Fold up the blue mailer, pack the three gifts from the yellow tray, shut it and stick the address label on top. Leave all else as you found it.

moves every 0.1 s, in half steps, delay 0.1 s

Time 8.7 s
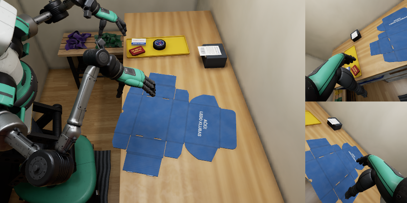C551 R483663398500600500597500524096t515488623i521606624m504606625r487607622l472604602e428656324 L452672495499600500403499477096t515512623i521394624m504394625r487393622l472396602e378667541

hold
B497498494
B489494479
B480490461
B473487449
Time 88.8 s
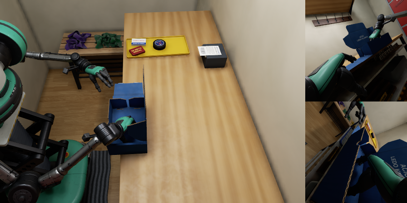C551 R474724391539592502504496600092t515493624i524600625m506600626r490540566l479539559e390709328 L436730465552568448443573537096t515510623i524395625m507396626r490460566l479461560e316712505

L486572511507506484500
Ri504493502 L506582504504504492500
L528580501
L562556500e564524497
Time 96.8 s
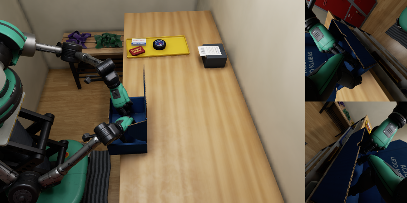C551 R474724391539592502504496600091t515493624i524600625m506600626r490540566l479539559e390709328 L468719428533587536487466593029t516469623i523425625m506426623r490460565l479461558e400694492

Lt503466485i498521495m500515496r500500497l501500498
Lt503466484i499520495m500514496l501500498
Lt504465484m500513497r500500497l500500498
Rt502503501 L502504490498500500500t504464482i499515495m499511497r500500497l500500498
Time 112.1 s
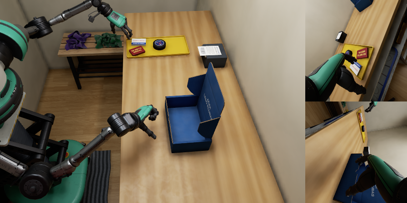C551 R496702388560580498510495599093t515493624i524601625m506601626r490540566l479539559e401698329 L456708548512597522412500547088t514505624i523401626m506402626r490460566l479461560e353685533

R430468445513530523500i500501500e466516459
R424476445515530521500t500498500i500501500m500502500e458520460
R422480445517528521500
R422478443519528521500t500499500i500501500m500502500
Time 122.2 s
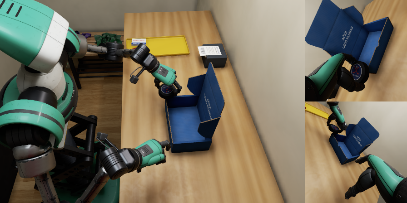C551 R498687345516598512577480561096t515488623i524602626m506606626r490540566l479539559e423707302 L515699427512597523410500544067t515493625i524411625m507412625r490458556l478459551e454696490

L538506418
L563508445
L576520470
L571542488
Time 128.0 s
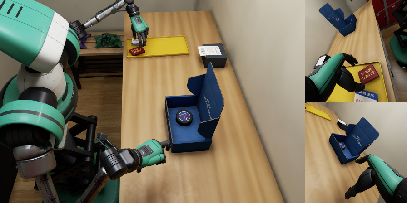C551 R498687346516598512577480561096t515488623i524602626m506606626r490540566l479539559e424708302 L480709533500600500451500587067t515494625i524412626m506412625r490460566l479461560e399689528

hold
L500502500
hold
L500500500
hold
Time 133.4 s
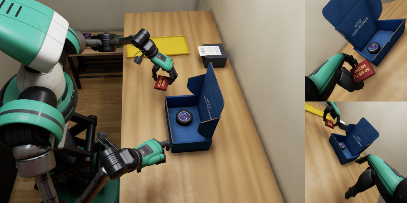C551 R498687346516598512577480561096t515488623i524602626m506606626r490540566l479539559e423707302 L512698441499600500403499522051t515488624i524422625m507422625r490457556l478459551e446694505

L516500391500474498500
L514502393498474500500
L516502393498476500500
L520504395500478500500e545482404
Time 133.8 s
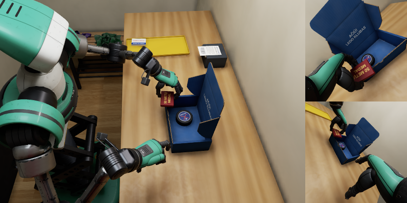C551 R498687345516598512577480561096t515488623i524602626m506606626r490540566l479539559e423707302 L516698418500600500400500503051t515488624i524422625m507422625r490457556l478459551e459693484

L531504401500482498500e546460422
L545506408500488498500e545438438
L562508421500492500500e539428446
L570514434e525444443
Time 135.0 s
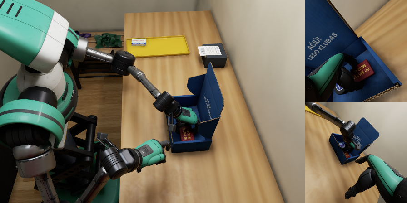C551 R498687345516598512577480561096t515488623i524602626m506606626r490540566l479539559e423708302 L535723393500600500400500493052t515489624i524422625m506422625r490457556l478459551e466687464

Lt500501500i500499500
Lt500502500i500498500m500498500
L500500500t500502500i500497500m500498500
Lt500505500i500493500m500493500r500501501l500501501
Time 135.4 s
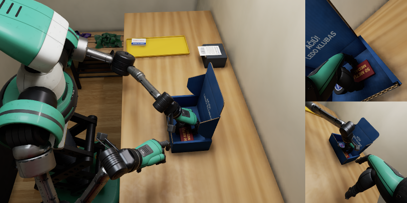C551 R498687345516598512577480561096t515488623i524602626m506606626r490540566l479539559e423707302 L535723393500600500400500493057t515491624i524420625m507420625r490457556l478459551e466687464

Lr500501502
Lt500501500r500502506l500501504
Lr500501504l501501504
Ll501501506
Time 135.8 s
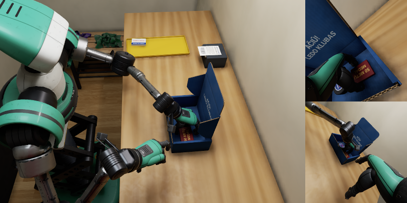C551 R498687345516598512577480561096t515488623i524602626m506606626r490540566l479539559e423708302 L535723393500600500400500493065t515494624i524414625m507414625r490459560l478460554e466688464

Lr500502503
Lr500502503l500501504
Lr500501503l500500502
Lr500500502
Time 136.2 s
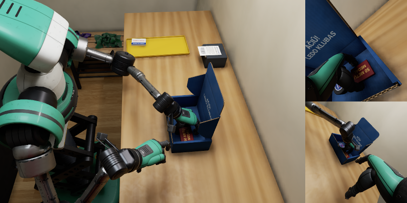C551 R498687345516598512577480561096t515488623i524602626m506606626r490540566l479539559e423708302 L535723393500600500400500493065t515493624i524414625m507414625r490461564l478461559e466688464

L500494500
L500470500r500499502e508484502
L498442496e512472501
L498420492e514464493
L493410490e515462489
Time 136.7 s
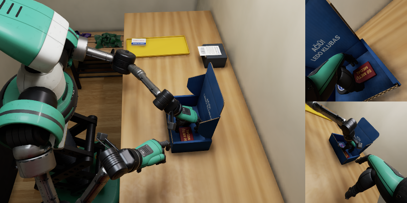C551 R498687345516598512577480561096t515488623i524602626m506606626r490540566l479539559e423708302 L535715393500600500400500492065t515493624i524414625m507414625r490460566l478461559e468683463

L476422505e510474507
L459442526e500492532
L443466553e495498566
L432482573500500500500t500503500i500497500m500497500e489498590
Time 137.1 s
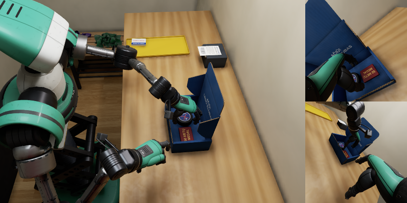C551 R498687345516598512577480561096t515488623i524602626m506606626r490540566l479539559e423707302 L529700395500600500400500493065t515493624i524414625m507414625r490460566l478461559e469679469

L437492587e479504597
L451496594e469510595
L467496600500502502500t500506500i500494500m500494500e461508594
L478498607t500503500i500497500m500497500
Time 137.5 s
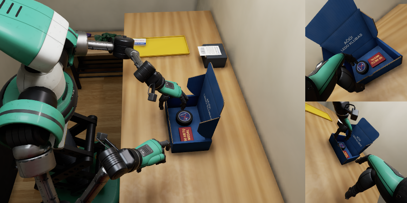C551 R498687345516598512577480561096t515488623i524602626m506606626r490540566l479539559e423707302 L517698414501600500400501493070t515496624i524411625m507411625r490460566l478461559e463680490

L486498611500502502500t500507500i500493500m500493500
L486500613500502502500t500503500i500498500m500497500
L482500611502502502500t500507500i500493500m500492500
L480500609502502500500t500507499i499494500m500492500
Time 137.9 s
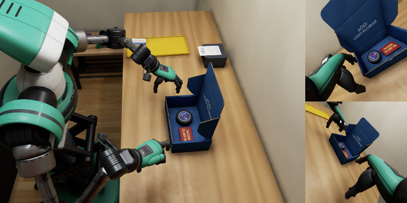C551 R498687346516598512577480561096t515488623i524602626m506606626r490540566l479539559e423708302 L513698437500600499400500495083t515502624i524405626m507404625r490460566l478461559e450681509

L476502609500502500500e416478584
L474506609i500497500e408468579
L470508607500502502500
L468510606
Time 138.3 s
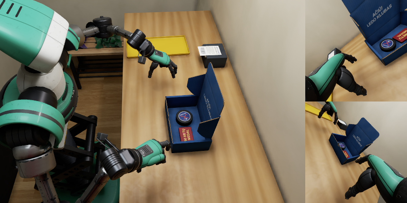C551 R498687346516598512577480561096t515488623i524602626m506606626r490540566l479539559e423708302 L508699460500600500400500496096t515509624i524397625m507397625r490460566l478461559e430675526

L468510606500502500500
L466510606
L466510606500502500500
L466510606
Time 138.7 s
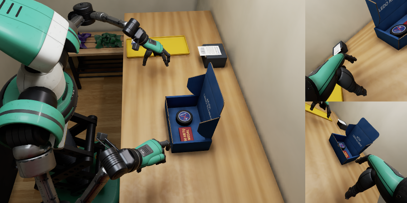C551 R498687346516598512577480561096t515488623i524602626m506606626r490540566l479539559e423708302 L501701483500600500400500498096t515509624i524397625m507397625r490460566l478461559e406659535

L468510606502502500500
L468510606e423422488
L466510606e435438483
L466510608500502500500e443456483
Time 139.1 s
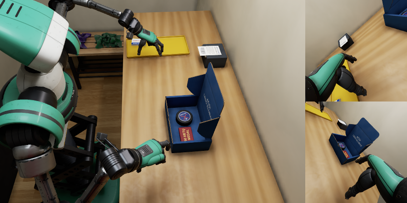C551 R498687345516598512577480561096t515488623i524602626m506606626r490540566l479539559e423708302 L494704505500600500400500499096t515509624i524397625m507397625r490460566l478461559e389641533

L466510608e455468484
L466510606
L466512606
L468512606502502500500
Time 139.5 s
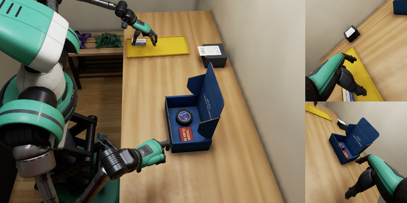C551 R498687346516598512577480561096t515488623i524602626m506606626r490540566l479539559e423708302 L487706528500600500400500500096t515509624i524397625m507397625r490460566l478461559e381637530

L466512606
L469510597
L481506559500502500500
L493502520
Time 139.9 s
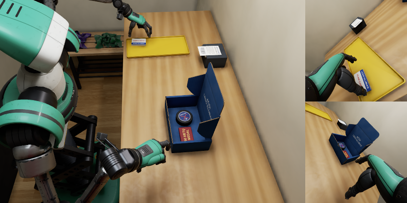C551 R498687346516598512577480561096t515488623i524602626m506606626r490540566l479539559e423708302 L480708549500600500400500501096t515509624i524397625m507397625r490460566l478461559e378639530

hold
hold
hold
hold
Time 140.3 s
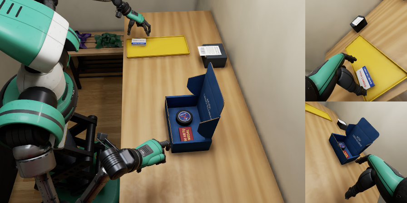C551 R498687345516598512577480561096t515488623i524602626m506606626r490540566l479539559e423708302 L480708550500600500400500502096t515509624i524397625m507397625r490460566l478461559e378639530

L497538510
L495572516
L495576512
L498554504502500500500
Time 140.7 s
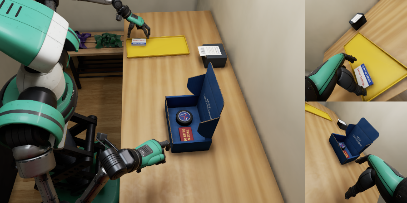C551 R498687345516598512577480561096t515488623i524602626m506606626r490540566l479539559e423708302 L479718552500600499400500502096t515509624i524397625m507397625r490460566l478461559e381642531

L498528500
L500508498
hold
L500500500
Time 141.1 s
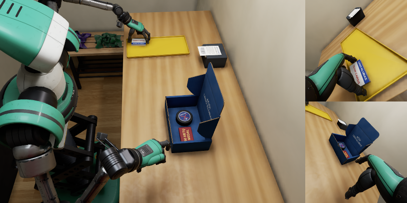C551 R498687345516598512577480561096t515488623i524602626m506606626r490540566l479539559e423708302 L479723552500600500400500502096t515509624i524397625m507397625r490460566l478461559e382643532

Lt500494501i500501500m500503500
Lt500488501i500507500m500508500
Lt500492501i500511500m500512500
Lt500495500i500511500m500511500
Lt500499500i500499500m499500500
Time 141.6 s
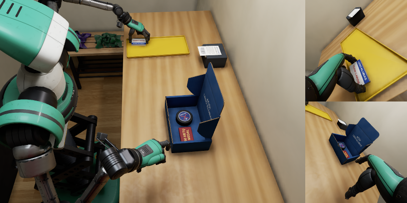C551 R498687345516598512577480561096t515488623i524602626m506606626r490540566l479539559e423708302 L479723552500600500400500502082t515502624i524405625m507405625r490460566l478461559e382643532

Lt501490501i500498500m499500500r500500499
Lt501483501i499500501m500501500r500500497l501500497
Lt501483501i499506501m500506500
L500496500t500486501m500508500r500500497
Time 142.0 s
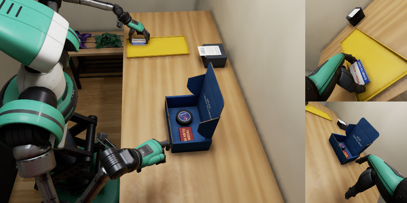C551 R498687346516598512577480561096t515488623i524602626m506606626r490540566l479539559e423708302 L479723552500600500400500502081t515499625i524402625m506403625r490460564l479461558e382643532

L500488500t499486500i500509501m500510500r500500497l501500498
L500476500l500500498
L500460500r500500497l500500498
L500446498m500508500r500500497l500500498
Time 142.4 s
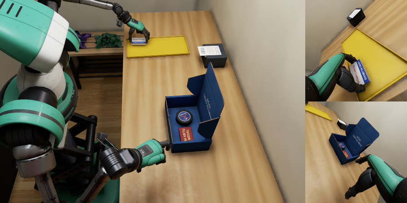C551 R498687346516598512577480561096t515488623i524602626m506606626r490540566l479539559e423708302 L479720552500600500400500502080t514499624i524404626m506404625r490460561l479461555e380642531

L498432500
L500428500t501485501i499507501r500499497l500499498
L500452500
hold
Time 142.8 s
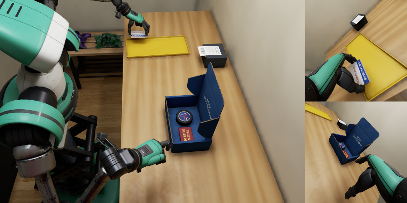C551 R498687345516598512577480561096t515488623i524602626m506606626r490540566l479539559e423708302 L479706552500600501400500502080t514499624i524404626m506404625r490460558l479460553e377639530

hold
Lr499499499l500499499
L502498492
L514494455498496500500
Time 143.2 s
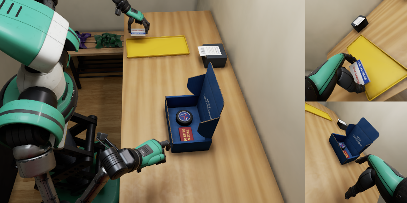C551 R498687346516598512577480561096t515488623i524602626m506606626r490540566l479539559e423708302 L479706552500600500400500502080t515499625i524404626m506404625r490459557l478459552e377639530

L526492415498494500500r500498499
L534490396500494500500
L534490392500492500500
L534490392500492500500
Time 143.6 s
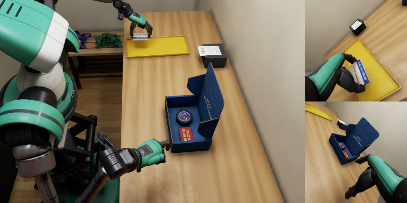C551 R498687345516598512577480561096t515488623i524602626m506606626r490540566l479539559e423708302 L485704535500600500400500498080t515499625i524404626m506404625r490457556l478459551e380635529

L534490392498492500500
L534490394498492500500
L534492394498494500500e549546521
L534492392498494500500e561568523
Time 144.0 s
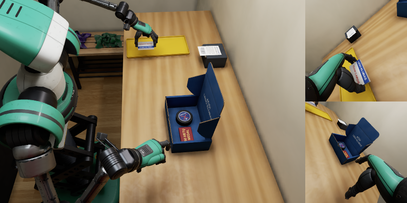C551 R498687345516598512577480561096t515488623i524602626m506606626r490540566l479539559e423708302 L492702512500600501400500492080t515499625i524404626m506404625r490457556l478459551e389639532

L534492392498492500500
L534492394500492500500
L533490396500492500500
L534490394498492500500e616624474
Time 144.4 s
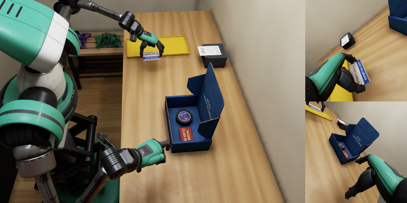C551 R498687346516598512577480561096t515488623i524602626m506606626r490540566l479539559e424708302 L499701489500600500401500487080t515499625i524404626m506404625r490457556l478459551e408662535

L534492392498492500500e621604454
L532492390500494500500e623578438
L532492390502494500500e618558428
L530492391502494500500e610540420
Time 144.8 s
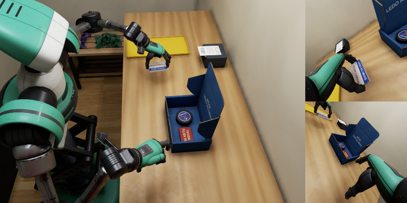C551 R498687346516598512577480561096t515488623i524602626m506606626r490540566l479539559e423708302 L506699467500600499402500481080t515499625i524404626m506404625r490457556l478459551e434680522

L528494391500494500500e599526415
L524496389500494500500e589518413
L520496389500494500500e579510408
L516500389500492500500e567504405
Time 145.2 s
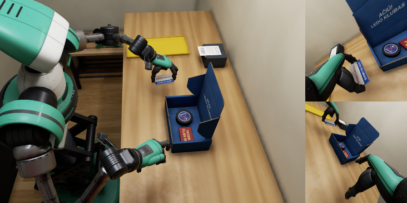C551 R498687346516598512577480561096t515488623i524602626m506606626r490540566l479539559e424708302 L512698443500600500403500476080t515499625i524404626m506404625r490457556l478459551e453684504

L514502389500492498500e557500405
L514504389500494498500e549496402
L516504391498494500500e543494402
L523504397498494500500e537484406
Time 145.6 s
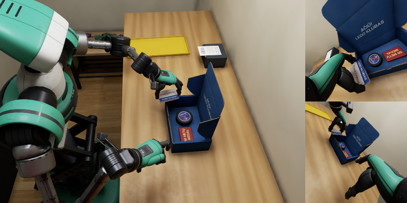C551 R498687345516598512577480561096t515488623i524602626m506606626r490540566l479539559e423707302 L516699420500600500404500470080t515499625i524404626m506404625r490457556l478459551e464683482

L535506404500496500500e534462418
L553506411e532436428
L566508421e526430431
L567520435498500498500e514454433
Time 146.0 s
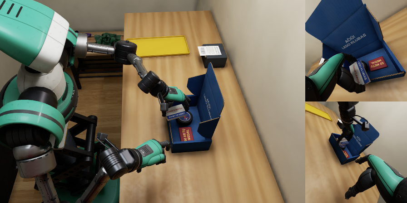C551 R498687345516598512577480561096t515488623i524602626m506606626r490540566l479539559e423708302 L525700399499600501405500468080t515499625i524404626m506404625r490457556l478459551e471672465

L559536451t499485500e503486438
L540560472e496514462
L521578489e493530486
L506576500e492534500
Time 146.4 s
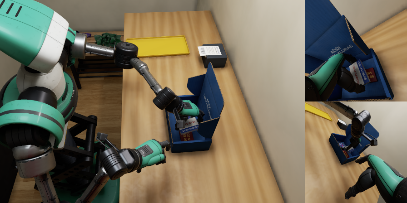C551 R498687345516598512577480561096t515488623i524602626m506606626r490540566l479539559e423707302 L535710390500600501405500467080t514499624i524404626m506404625r490457556l478459551e471673456

L502556502t501489501i500505501m500506500e494526504
L500530504t500496500i500502500m500502500
Lt500501500i500499500m500499500
L500500500t500501500
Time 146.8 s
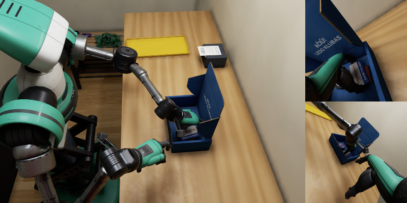C551 R498687345516598512577480561096t515488623i524602626m506606626r490540566l479539559e423708302 L536720390500600500405500468082t514500624i524404626m506404625r490457556l478459551e470676457

L500498500500498500500t500501500i500498500m500498500
Lt500502500i500497500m500497500
Lt500506500i500496500m500495500r500501501l500501501
Lt501506500r500501502l501502503
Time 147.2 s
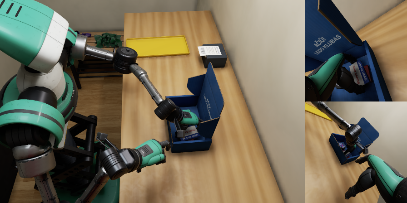C551 R498687345516598512577480561096t515488623i524602626m506606626r490540566l479539559e423707302 L536720390500600500406500467087t513502624i524400625m506401625r490457556l478459551e470676456

Li500499500m500499500r500502506l501502506
Lr500501504l500500504
Lt501500500r500501507l500500503
Lr500501505l500500502
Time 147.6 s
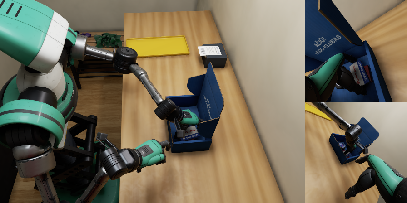C551 R498687345516598512577480561096t515488623i524602626m506606626r490540566l479539559e423708302 L536720390500600500406500467094t514508624i524399626m506399625r490459561l478460556e470676456

Lr500502503
Lr500500502l500500502
Lr500500501
L500496500
L500472500l501500501
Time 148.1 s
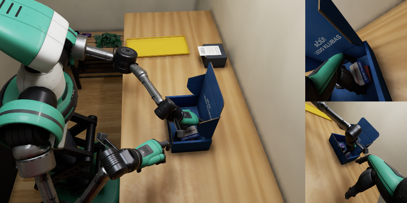C551 R498687345516598512577480561096t515488623i524602626m506606626r490540566l479539559e423708302 L536720390500600500406500467094t515508624i524399625m506399625r490460566l478460559e470676456

L498444500
L492420504
L481414511
L460434532e506480544
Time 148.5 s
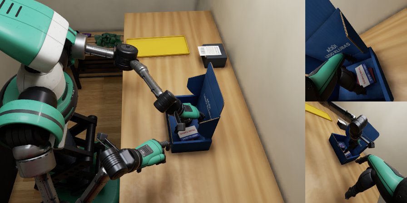C551 R498687345516598512577480561096t515488623i524602626m506606626r490540566l479539559e423707302 L534705391500600500406500467094t515508624i524399625m506399625r490460566l479461559e471671458

L441462553e502486576
L432480571500502500500e497476598
L434490583e490472606
L445494591500502498500e478486605
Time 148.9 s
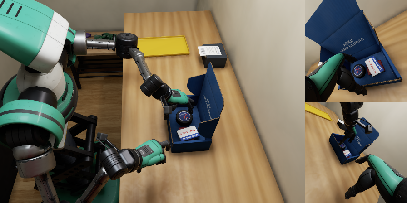C551 R498687346516598512577480561096t515488623i524602626m506606626r490540566l479539559e423708302 L521699405502600500405502468094t515508624i524399625m506399625r490460566l479461559e471666477

L461498598502504496500e469502602
L474496605502504496500e459502604
L482498609502506496500e449502603
L487492601500506492500e443496593
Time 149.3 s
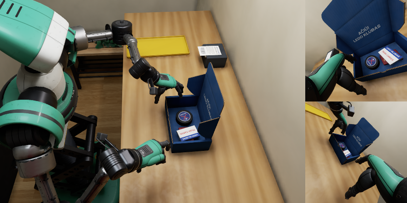C551 R498687345516598512577480561096t515488623i524602626m506606626r490540566l479539559e423708302 L515698426506600501404506471094t515508624i524399625m506399625r490460566l479461559e462667499

L490486586503506490500t500498500i500503500m500502500
L497476558503508488500t500495501i500502500
L504466530503510486500t500497500m500502500
L510456497503512484500t500495500i500504500m500505500
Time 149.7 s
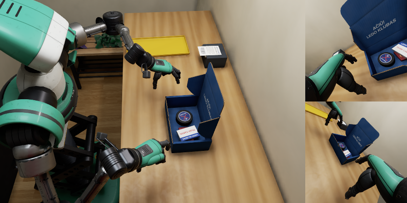C551 R498687346516598512577480561096t515488623i524602626m506606626r490540566l479539559e423708302 L514693440515599501404515477089t515504625i524401626m506400625r490460566l479461559e452665512

L518444469503514482500t500493500i500507500m500508500
L523434445503514480500t500490500i500511500m500512500
L526430429503514478500t500494500i500511500m500512500
L526428423503516478500t500491500i500511500m500511500e539468452
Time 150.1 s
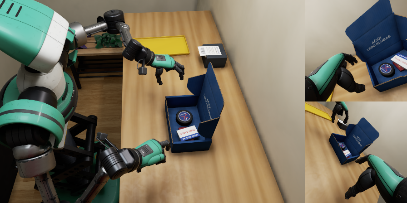C551 R498687346516598512577480561096t515488623i524602626m506606626r490540566l479539559e423708302 L519680430529596501405529487068t515495624i524412626m506412625r490460566l479461559e458661506

L526426423503516478500t500489500i500511500m500506500
L526426423501516478500t500489500i500510500m500508500
L526428423501516476500t500490500i500506500m500507500
L526428425503516476500t500490500i500506500m500511500
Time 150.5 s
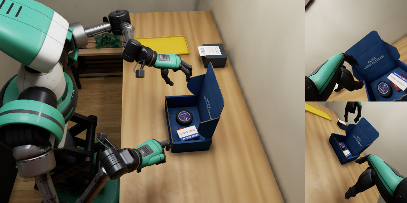C551 R498687345516598512577480561096t515488623i524602626m506606626r490540566l479539559e423708302 L526664413544590499410544499046t515484625i524424626m506422625r490460566l479461559e465655494

L524432431503514478500t500491500i500506500m500505500e518466453
L514456457501508486500t500497500i500506500m500505500
L505484484t500497500i500505500m500504500
Lt500497499i500503499
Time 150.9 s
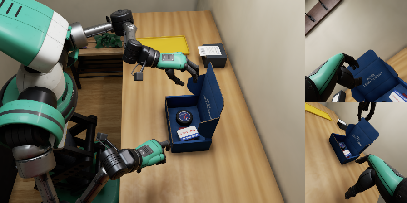C551 R498687345516598512577480561096t515488623i524602626m506606626r490540566l479539559e423707302 L530654403553585497415553506032t515477625i524430626m506429625r490460566l479461559e468650487

Lt500499500i500501500m500502500
Lt500497499i500502499m500502499
Lt500500501i500499500m500501500
R510504503506502506500 L518488493500498506500i500499500
